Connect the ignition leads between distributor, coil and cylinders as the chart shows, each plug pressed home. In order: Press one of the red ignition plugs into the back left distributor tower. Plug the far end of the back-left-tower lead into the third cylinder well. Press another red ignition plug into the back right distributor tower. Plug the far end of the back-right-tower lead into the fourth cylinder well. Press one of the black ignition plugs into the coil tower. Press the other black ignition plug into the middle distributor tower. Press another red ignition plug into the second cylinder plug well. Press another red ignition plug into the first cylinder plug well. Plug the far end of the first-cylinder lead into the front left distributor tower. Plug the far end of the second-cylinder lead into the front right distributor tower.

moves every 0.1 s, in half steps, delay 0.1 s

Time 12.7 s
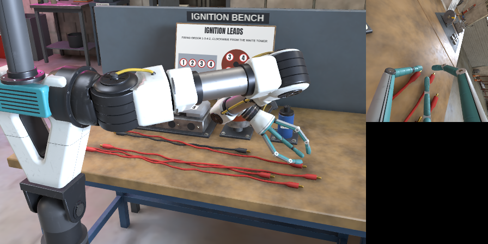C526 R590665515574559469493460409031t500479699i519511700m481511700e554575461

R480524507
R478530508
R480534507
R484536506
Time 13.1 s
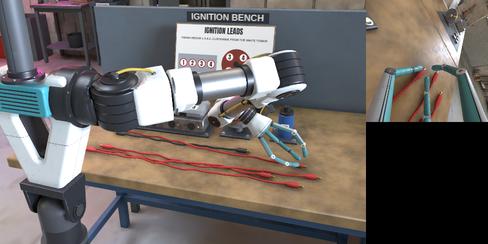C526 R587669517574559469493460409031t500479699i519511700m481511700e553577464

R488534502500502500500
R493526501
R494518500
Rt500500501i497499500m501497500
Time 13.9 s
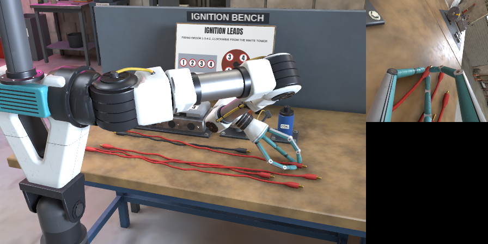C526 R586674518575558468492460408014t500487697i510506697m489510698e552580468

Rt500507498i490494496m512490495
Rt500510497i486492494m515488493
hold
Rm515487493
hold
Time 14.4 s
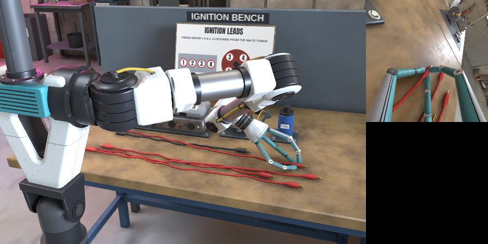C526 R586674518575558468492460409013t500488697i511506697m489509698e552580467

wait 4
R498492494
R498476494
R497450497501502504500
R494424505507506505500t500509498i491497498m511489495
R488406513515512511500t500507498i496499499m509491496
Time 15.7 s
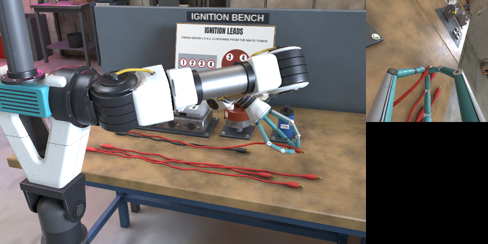C526 R583659520567568469488469406012t500486698i509505697m489508698e554573460

R475416532533526524500
R474420535533526524500
R473424536533526524500
R471432540535526523500
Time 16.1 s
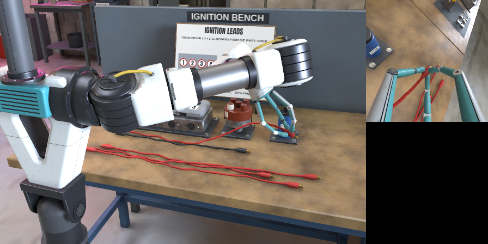C526 R579646526553581475477485404012t500487698i509505697m488508698e555567456

R468438543535526523500
R465444545535526523500
R463450547535526523500
R460456549535526523500
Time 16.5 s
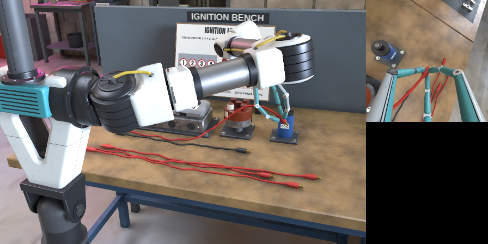C526 R574637533540591484465499406012t500487698i509505697m488508698e555564454

R460462552536526524500
R457468555536526524500i497498499m510489495
R457474557536526524500e500494494
R452480558535526523500
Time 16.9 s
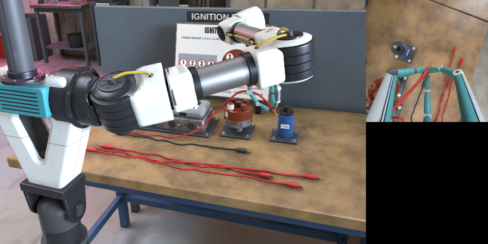C526 R567632543526597498451511414012t500487698i509505697m488508698e555563452

R452482561535526523500
R449486561535526523500
R449488561536526524500
R449488561536526524500t499509497i498499500m510489495
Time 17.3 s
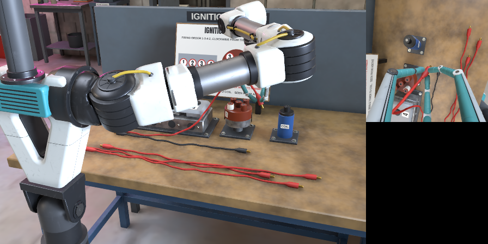C526 R559629553515598513437519425012t500486698i509505697m488508698e555563452

R448488562536526524500
R448488562536526524500
R449490567536526524500
R452500574535524523500
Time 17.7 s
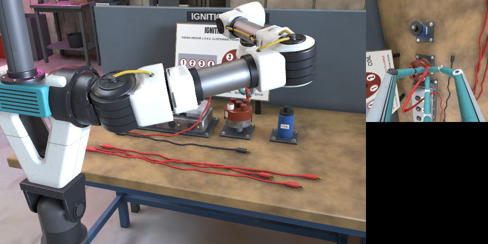C526 R551628565505595530424524439012t500487698i509505697m488508698e555565451

R457510583534524521500e500520516
R467522588530520520500e498520528
R476526586524516516500t499509497m512488494e494514536
R483528569517512511500t499511496i495497499m514486493e494514534
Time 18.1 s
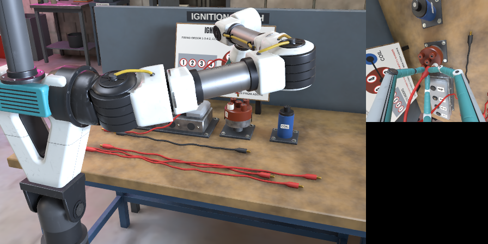C526 R544629579499588547414523454012t500487698i509505697m488508698e555568453

R490524553511508507500t499513495i493496497m515485492e495514531
R493514532508504504500t499511496i495497498m513486493
Rt499508497i499500500m510488494
Rt499508497m511487494
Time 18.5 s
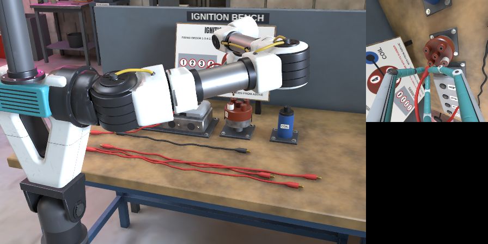C526 R542633589497585553411522460011t500487697i509504697m489508698e554569459

R497496500t499508497
Rt499509497
hold
Rt500508498i491495496m511492495
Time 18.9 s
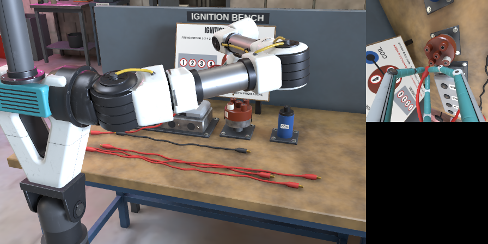C526 R542633590497584554411522461012t500487697i510505698m489508698e554570459

hold
hold
hold
hold
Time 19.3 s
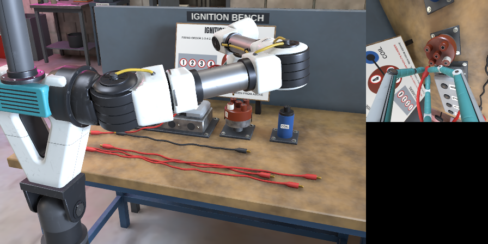C526 R542633590497584554411522461012t500487697i509504697m489509698e554570459

hold
hold
hold
hold
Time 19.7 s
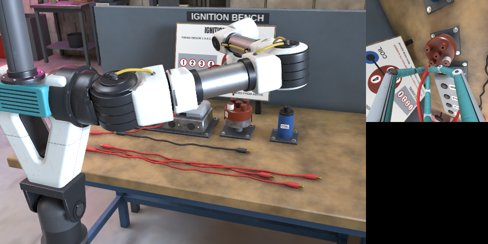C526 R542633590497584554411522461012t500487697i509503697m489509698e554570459

hold
hold
hold
hold
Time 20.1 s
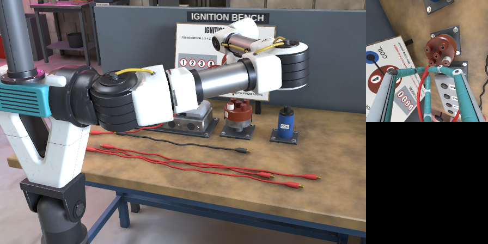C526 R542633590497584554411522461012t500487697i509503697m489509698e554570459

hold
hold
hold
hold
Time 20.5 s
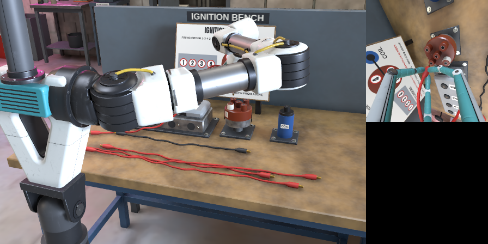C526 R542633590497584554411522461012t500487697i509503697m490509698e554570459

hold
hold
hold
hold
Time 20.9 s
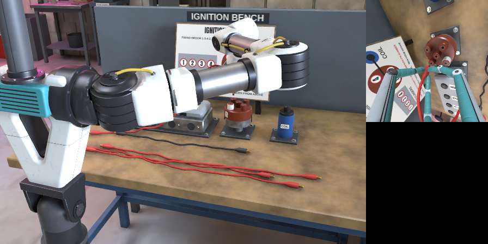C526 R542633590497584554411522461012t500487697i509503697m490509698e554570459

hold
hold
hold
hold
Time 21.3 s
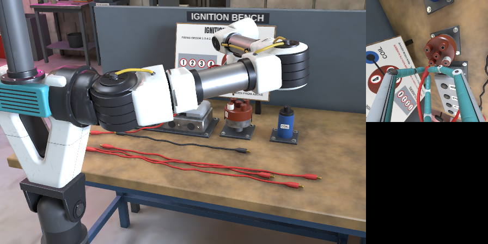C526 R542633590497584554411522461012t500487697i509503697m490509698e554570459

hold
hold
hold
hold
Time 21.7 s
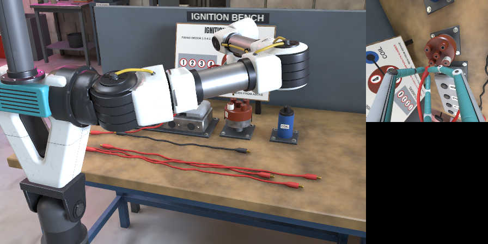C526 R542633590497584554411522461012t500487697i509503697m490509698e554570459

hold
hold
hold
hold
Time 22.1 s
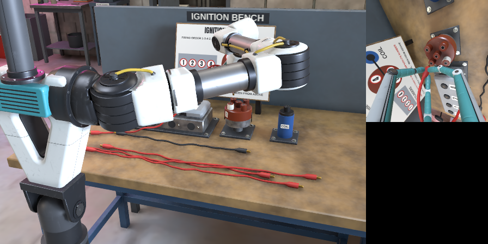C526 R542633590497584554411522461012t500487697i509503697m490509698e554570459

hold
hold
hold
hold
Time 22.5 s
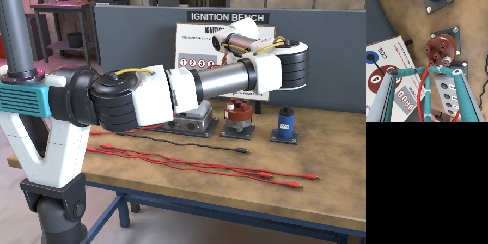C526 R542633590497584554411522461012t500487697i509503697m490509698e554570459

hold
hold
hold
hold
hold
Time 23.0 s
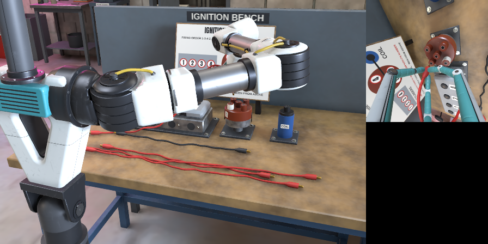C526 R542633590497584554411522461012t500487697i509503697m490509698e554570459

hold
hold
hold
hold
hold
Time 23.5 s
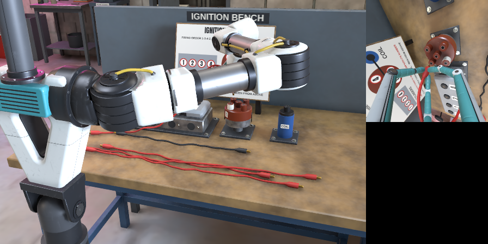C526 R542633590497584554411522461012t500487697i509503697m490509698e554570459

hold
R497500503493504501500
R497502505487508503500
R495504510481512503500
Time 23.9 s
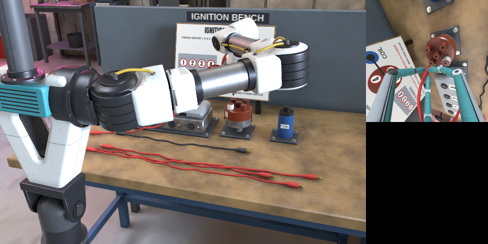C526 R542633590497584554411522461012t500487697i509503697m490509698e554570459

R495504509480512504500
R496504508480512504500
R498502507483510504500
R498500504488508502500
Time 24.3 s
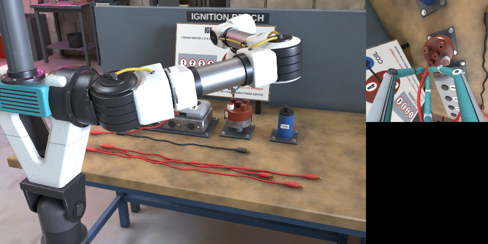C526 R542635591498589545408516465012t500487697i509503697m490509698e552568466

R497498503493504501500
hold
hold
hold
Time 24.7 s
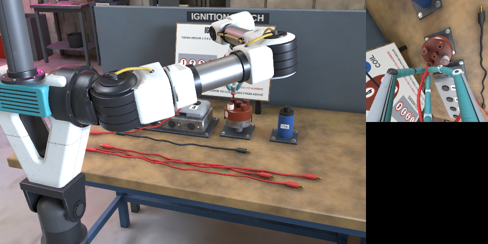C526 R542635591499592540407513467012t500487697i509503697m490509698e550567470

hold
hold
hold
hold
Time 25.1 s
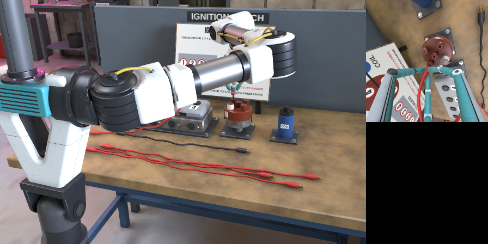C526 R542635591499592540407513467012t500487697i509503697m490509698e550567470

hold
hold
hold
hold
hold
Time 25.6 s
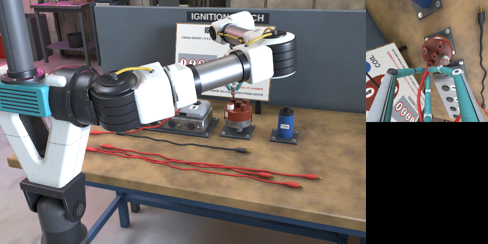C526 R542635591499592540407513467012t500487697i509503697m490509698e550567470

hold
hold
hold
hold
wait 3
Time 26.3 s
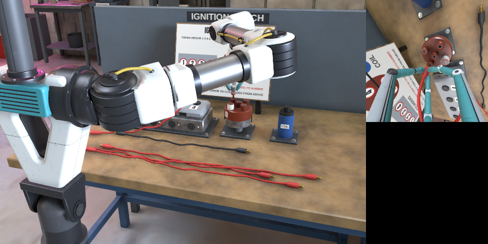C526 R542635591499592540407513467012t500487697i509503697m490509698e550567470

R496496495504504502500
R496498493505506503500
hold
R498500494
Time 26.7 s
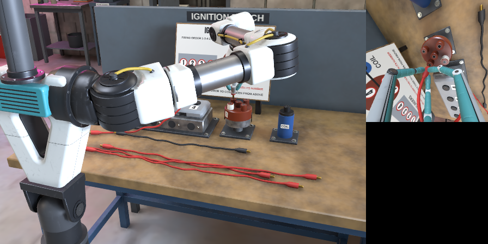C526 R542635591499591541406513469012t500487697i509503697m490509698e551567469

R497504497
R499506498
R499508498
R497508500
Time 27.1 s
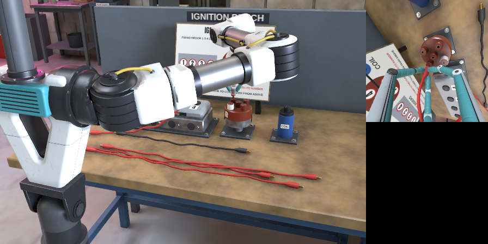C526 R542636591498591542406512469012t500487697i509503697m490509698e551568468

R496506498
hold
R496504498t500510498i489496497m513489495
Rt500511497i487495495m515488494
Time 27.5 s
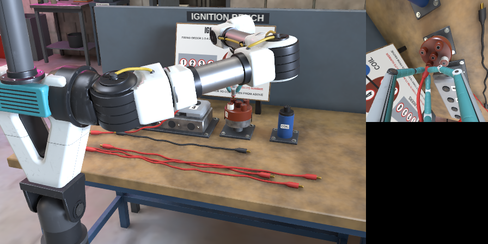C526 R542637591498591542406513469011t500487697i509503697m490509698e551568468

Rt500513496i485494494m517487493
hold
R497504500i486494494
R497506500
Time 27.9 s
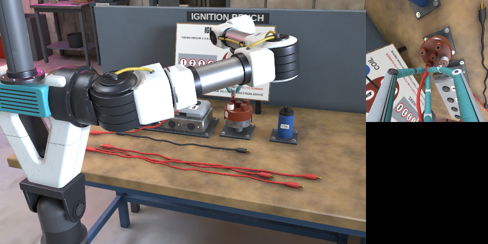C526 R542637591499591542406513469010t500487698i508503697m490510698e551568468

R497510500
R499512498
R499512498
Rt500513496i487496496m517486492
